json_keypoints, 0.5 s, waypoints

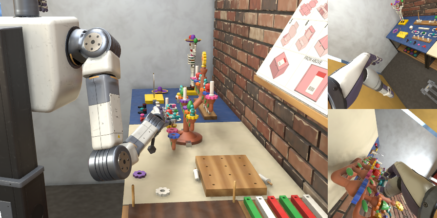R 479 -336 140, 83 -53 -15, 54 84 0, 8, tips 16 30 124, 15 61 125, 6 45 63, -10 43 56, -22 42 51. L 549 300 587, 0 0 -100, -100 0 0, 96, tips 15 12 123, 21 -106 124, 4 -106 125, -13 -107 122, -28 -104 102. Base. Camera -920 -696 601, 93 26 -28, 27 -96 -1
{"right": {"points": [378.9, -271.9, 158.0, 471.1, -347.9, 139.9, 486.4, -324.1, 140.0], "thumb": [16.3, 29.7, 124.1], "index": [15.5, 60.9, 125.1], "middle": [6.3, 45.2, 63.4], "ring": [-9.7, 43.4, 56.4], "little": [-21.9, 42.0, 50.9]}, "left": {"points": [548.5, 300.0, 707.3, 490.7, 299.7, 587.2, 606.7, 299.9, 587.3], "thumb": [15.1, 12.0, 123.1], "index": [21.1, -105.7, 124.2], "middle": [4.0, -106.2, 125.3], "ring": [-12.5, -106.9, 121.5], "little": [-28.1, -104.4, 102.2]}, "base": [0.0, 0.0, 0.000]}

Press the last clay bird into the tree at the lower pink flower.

{"right": {"points": [378.5, -273.4, 125.0, 473.5, -346.0, 111.1, 484.3, -329.2, 111.4], "thumb": [17.3, 37.2, 122.1], "index": [16.3, 54.2, 123.0], "middle": [6.2, 45.3, 63.6], "ring": [-9.8, 43.5, 56.5], "little": [-21.5, 42.0, 50.9]}, "left": {"points": [548.2, 299.7, 707.4, 490.4, 299.4, 587.3, 606.4, 299.6, 587.5]}}
